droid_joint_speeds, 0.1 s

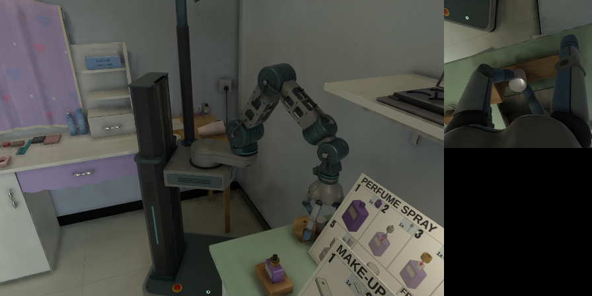R joints 13 27 24 110 0 46 -9, 505 -275 52, 0 0 -100, 85 -52 0, 29, tips 0 -24 156, 107 0 151, 0 25 156, -107 0 151. Torso joints 530. Base. Camera 306 -1122 731, -14 88 -45, 99 16 -1

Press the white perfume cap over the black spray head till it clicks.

[-0.01, -0.01, -0.20, -0.03, 0.00, 0.22, 0.02, 0.91, 0.000, 0.000, 0.000, 0.018, 0.000, -0.023, 0.000, 0.000, 0.000, 0.000, 0.000, 0.000, 0.000, 0.000, 0.000, 0.00]
